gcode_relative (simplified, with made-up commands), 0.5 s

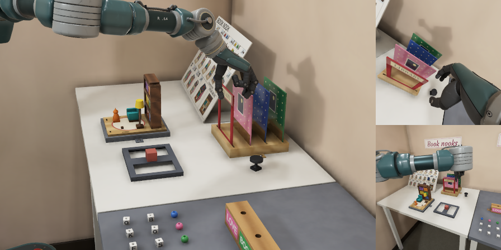R 565 -488 995, 2 -1 -100, 95 -32 2, 52, tips 15 13 124, 24 80 125, 6 80 125, -10 40 66, -22 39 59. Base. Camera -204 -1527 1462, 47 78 -40, 86 -51 1

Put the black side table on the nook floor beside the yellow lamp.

G91 G1 X15.7 Y-59.3 Z-65.0 A0.3 B0.5 C-20.7 S52.2
